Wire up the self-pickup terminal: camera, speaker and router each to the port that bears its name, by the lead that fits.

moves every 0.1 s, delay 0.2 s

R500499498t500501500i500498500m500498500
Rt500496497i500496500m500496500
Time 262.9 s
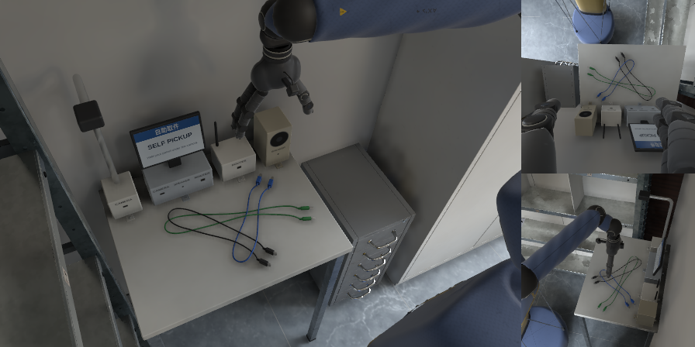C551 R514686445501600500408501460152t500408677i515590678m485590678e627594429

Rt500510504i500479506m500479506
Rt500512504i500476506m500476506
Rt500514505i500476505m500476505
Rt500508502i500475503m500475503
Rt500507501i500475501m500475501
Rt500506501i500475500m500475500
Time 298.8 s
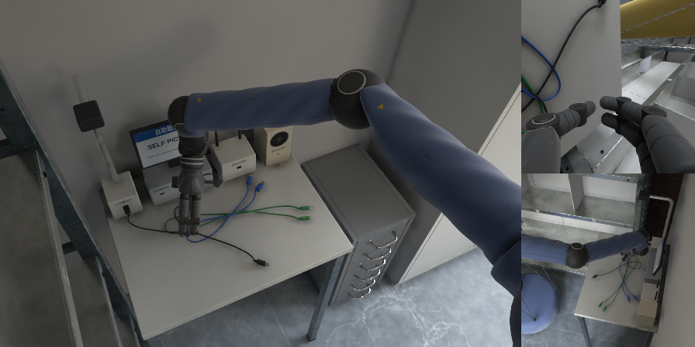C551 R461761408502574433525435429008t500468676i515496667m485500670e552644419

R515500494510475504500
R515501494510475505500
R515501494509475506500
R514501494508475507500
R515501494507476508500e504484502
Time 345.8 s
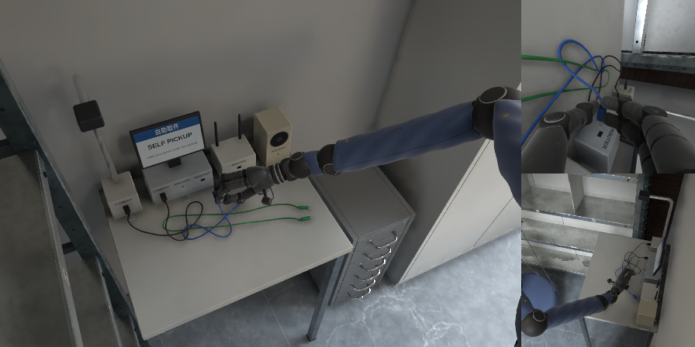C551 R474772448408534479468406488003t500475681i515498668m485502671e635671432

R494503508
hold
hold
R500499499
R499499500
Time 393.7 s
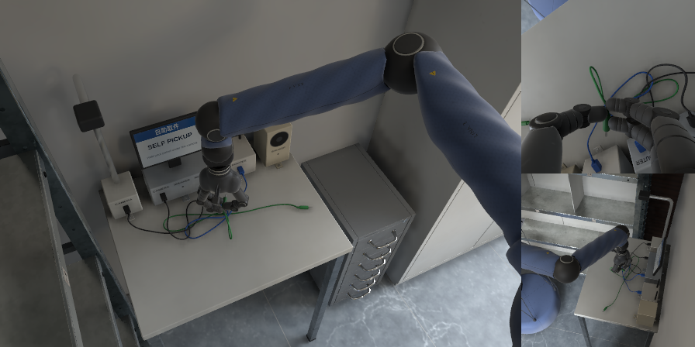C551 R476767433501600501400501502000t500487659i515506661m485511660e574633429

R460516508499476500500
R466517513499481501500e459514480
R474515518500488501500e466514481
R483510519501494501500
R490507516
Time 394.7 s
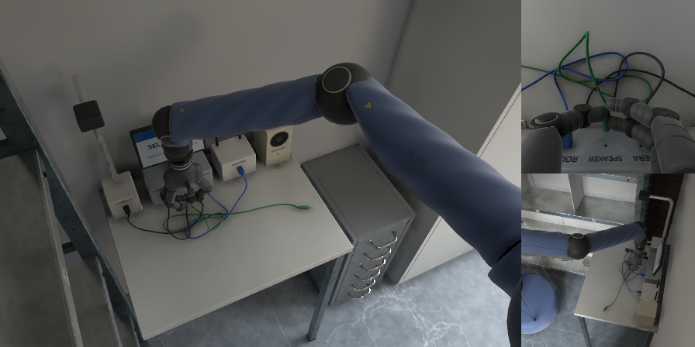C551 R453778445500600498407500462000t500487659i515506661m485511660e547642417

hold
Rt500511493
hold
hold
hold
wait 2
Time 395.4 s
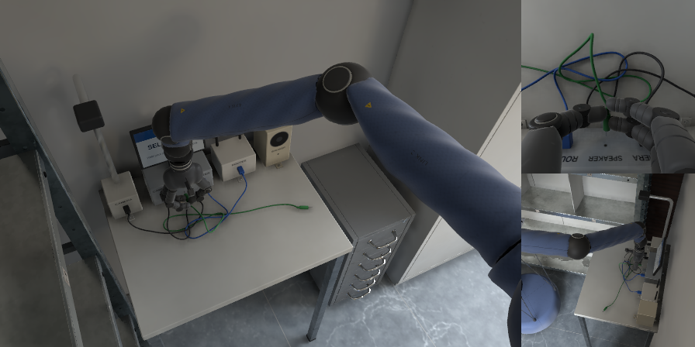C551 R453778444500600499407500462000t500487660i515506662m485512660e548642417

hold
hold
hold
hold
hold
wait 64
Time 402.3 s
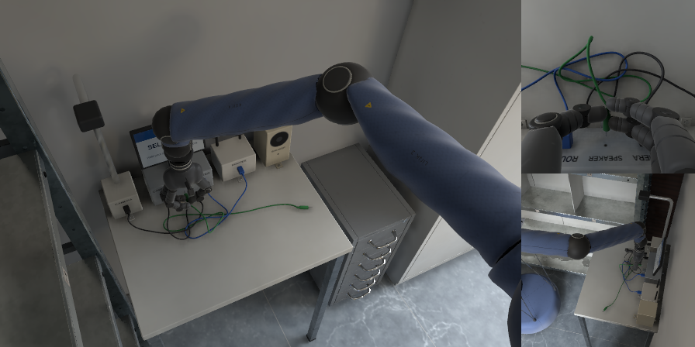C551 R453778444500600499407500462000t500487660i515506662m485512660e548642417

hold
hold
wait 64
R499499501500499500500
R498499505501498500500
R498499506501497500500
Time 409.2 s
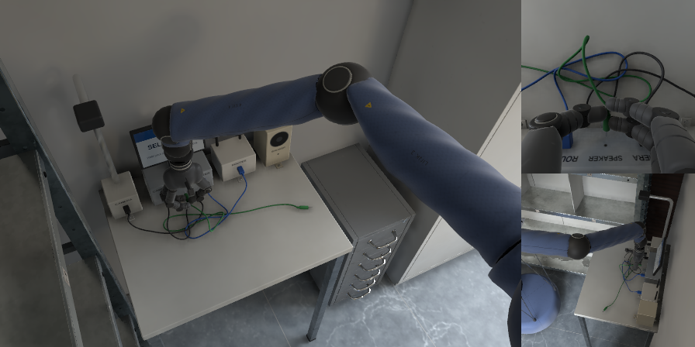C551 R453778445500600499407500462000t500487659i515505662m485512660e547642417

R499499505501497500500
R499499505
R498500504
R498500502
R499499502
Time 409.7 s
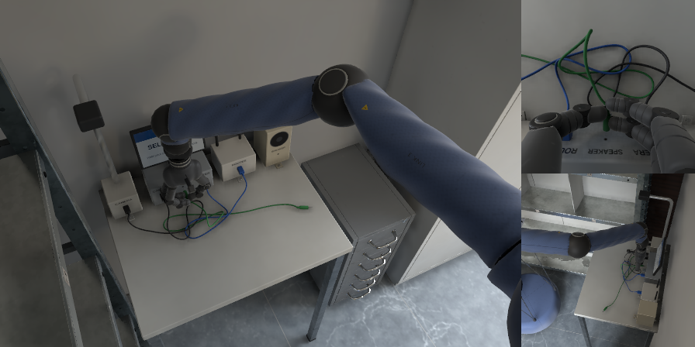C551 R452778448500600500409500458000t500487659i515505662m485512660e545642415

R499499501
R499499501
R498499501
R498499502
Rt500512493m500491496
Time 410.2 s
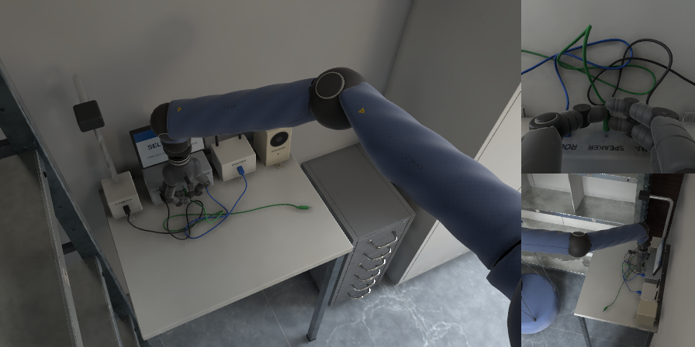C551 R451779450500600500409500458000t500487659i515505662m485512660e544643414

Rt500514491i500489492m500489495
Rt500516490i500487491m500487494
Rt500517488i500485490m500486493
Rt500519487i500484489m500484492
Rt500519486i500484488m500484491
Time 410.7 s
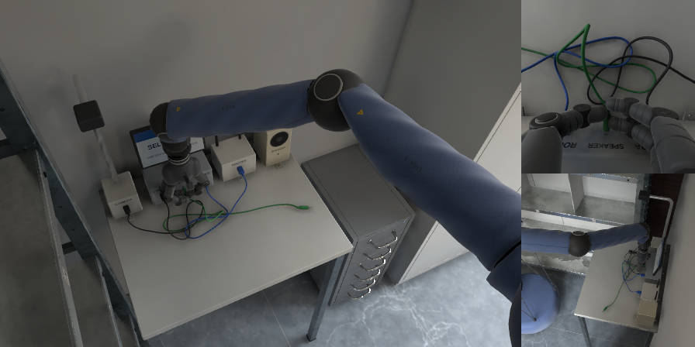C551 R451779451500600500409500458000t500488659i515505662m485511660e544644414

Rt500521485i500483487m500483490
Rt500520486i500483488m500483491
Rt500517488i500486490m500486492
Rt500514491i500488492m500488494
Rt500512492i500490493m500490495
Rt500510493i500491494m500491496
R499498500
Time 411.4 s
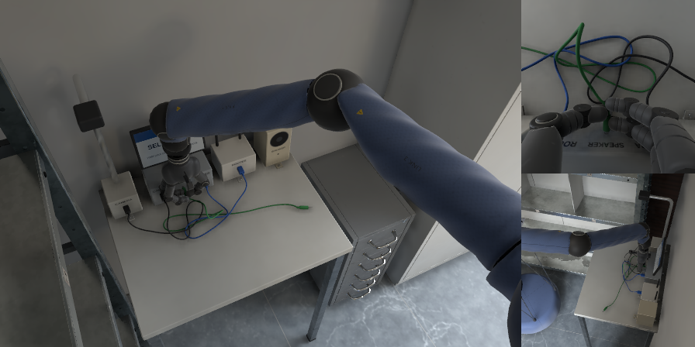C551 R451779451500600500409500458000t500488659i515505662m485511660e544644414

R498498502
R498499503t500513492i500489493m500490495
R498499504t500515490i500488491m500488494
R497498506t500517489i500486490m500487493
R497498507t500518487i500485489m500485492
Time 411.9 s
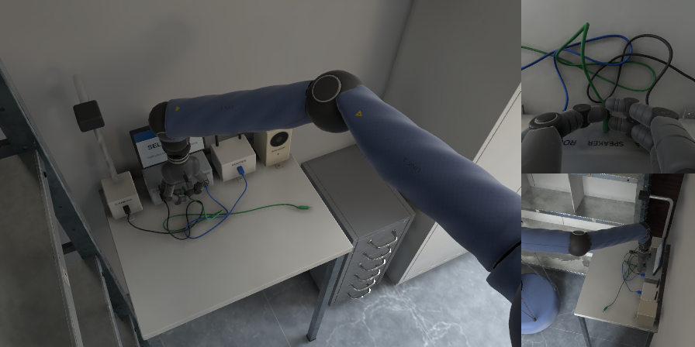C551 R450779451500600500409500459000t500487659i515505662m485511660e542644413

R496499508t500520486i500483488m500484491
R497499506t500521485m500483490
R497498506
hold
hold
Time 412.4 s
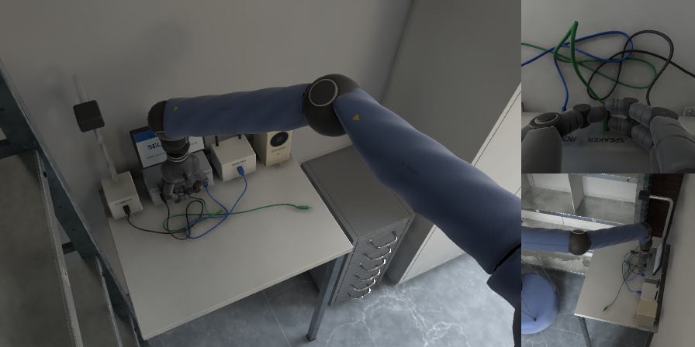C551 R450779453500600499409500458000t500487659i515505661m485511660e541645412

R498498504
R499498501
R499498499
R500498497
hold
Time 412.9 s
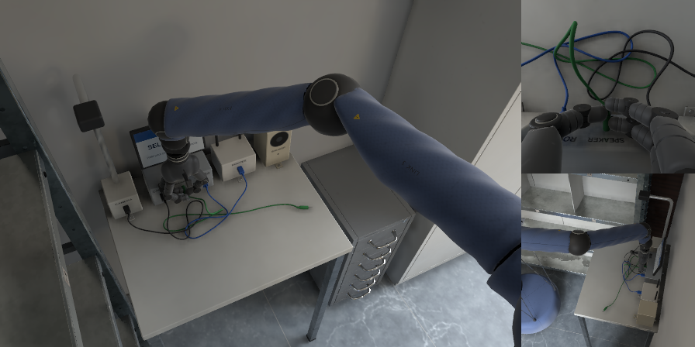C551 R450779453500600500409500459000t500487659i515505661m485511660e542645413

R500498497
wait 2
Rt500518487i500486490m500485492
Rt500507493i500498494m500495496
Rt500494499i500511498m500506499
Rt500490501i500516499m500510500
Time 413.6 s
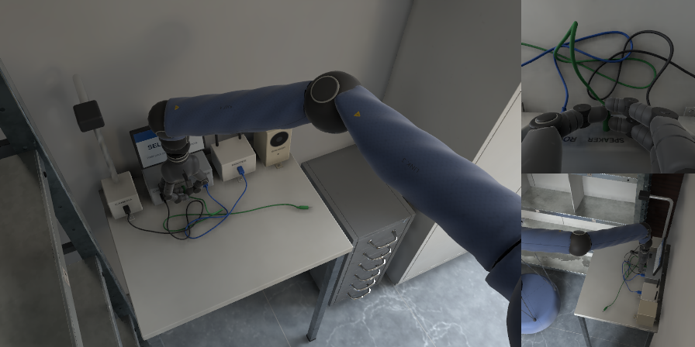C551 R450779452500600500409500459000t500487659i515505661m485511660e542644413

Rt500489501i500516500m500511501
Rt500493500i500510501m500507501
Rt500498499i500503500
Rm500500501
R501493498m500499500
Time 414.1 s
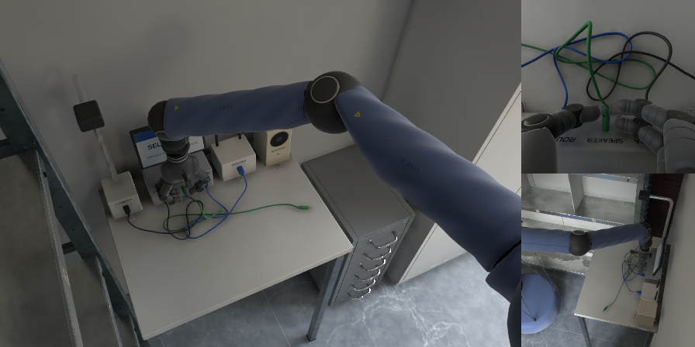C551 R450779452500600500409500458023t500477659i515522660m485522660e542644413

R501481496
R507470495500503500500e508481507
R517467492500509500500e520476514
R528472491500516500500e532482519
R537481491501522500500
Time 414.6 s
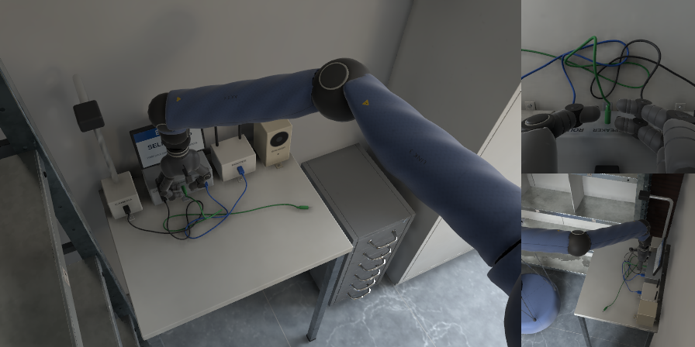C551 R453768450500600500407500464022t500477658i515521660m485521660e549635418

R540488491501525500500
R541493491500526500500
R541495492500525500500
R541497492500526499500
R540499494500526499500
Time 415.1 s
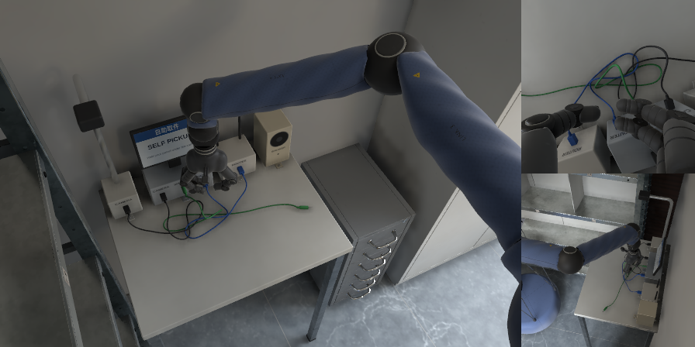C551 R475762446499600503400499509021t500477658i515521660m485521660e575632430

R539502497501525499500
R539505499501526499500e531507508
R538508501500525499500e528507507
R537510502500525499500
R538511502500526499500
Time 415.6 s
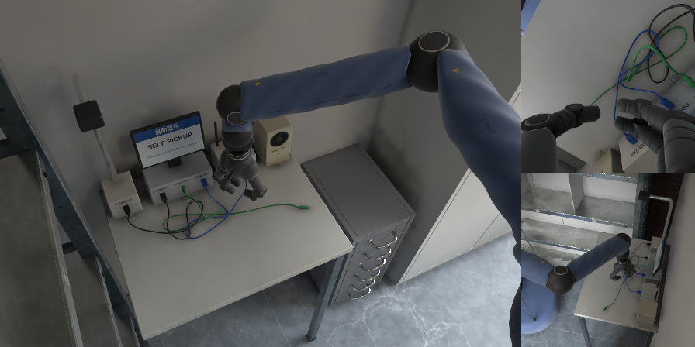C551 R497764446502600504417499555021t500477658i515521660m485521660e595635435

R538510502500526499500
R537510502500525499500
R537511502500525499500e528512502
R537510502500525499500e529508501
R535511502500524499500
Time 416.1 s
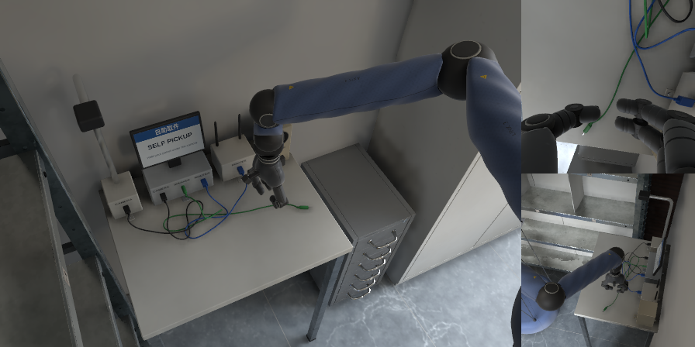C551 R518771448505600503453500588021t500477658i515521660m485521660e613642437

R531514502500521499500
R522517500500515499500
R512517500501509499500
R505514499
R501505499500501500500
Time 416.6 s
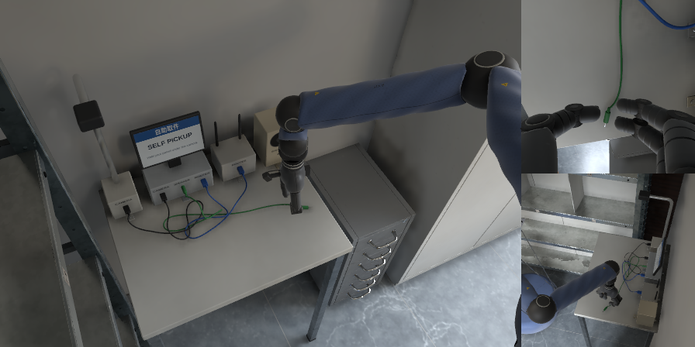C551 R532780449507600501485500599021t500477658i515521660m485521660e624649437

hold
hold
hold
R505504500
R510510501500499500500
